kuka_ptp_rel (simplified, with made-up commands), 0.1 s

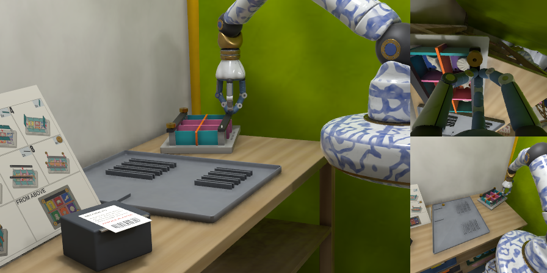R joints 13 52 -16 73 16 58 158, 587 -214 882, 0 4 -100, -99 17 0, 2, tips 0 -10 147, 7 5 146, -7 4 147. Torso joints 537. Base. Camera -255 1605 1286, 44 -87 -24, -89 -45 -4

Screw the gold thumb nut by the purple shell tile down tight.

PTP_REL {A1 0.27, A2 0.11, A3 0.61, A4 -0.35, A5 -0.62, A6 0.19, A7 -2.49}
GRIP(17.8)
SET_thumb({thumb_x 0.0, thumb_y -5.2, thumb_z -0.1})
SET_index({index_x 5.0, index_y 2.5, index_z 0.0})
SET_middle({middle_x -4.8, middle_y 3.3, middle_z 0.0})
